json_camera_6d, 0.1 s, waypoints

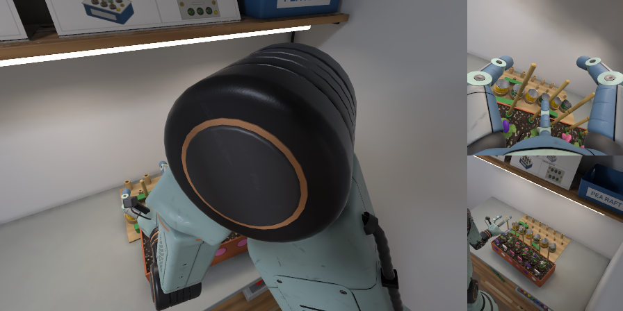R -201 78 569, -41 -54 74, 91 -24 33, 111, tips 0 -64 148, 55 32 147, -55 32 147. Base. Camera 1574, 0 -77 -63
{"arm": {"position": [-0.201, 0.078, 0.569], "rotation": [0.001, -0.810, -0.586, 0.914, -0.237, 0.330], "gripper": 0.111, "thumb": [0.000, -0.064, 0.148], "index": [0.055, 0.032, 0.147], "middle": [-0.055, 0.032, 0.147]}, "base": [0.000, 0.000, 0.000]}

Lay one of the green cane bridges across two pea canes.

{"arm": {"position": [-0.171, 0.042, 0.566], "rotation": [0.013, -0.835, -0.550, 0.912, -0.215, 0.348], "gripper": 0.129, "thumb": [0.000, -0.072, 0.147], "index": [0.063, 0.037, 0.146], "middle": [-0.063, 0.037, 0.146]}, "base": [0.000, 0.000, 0.000]}
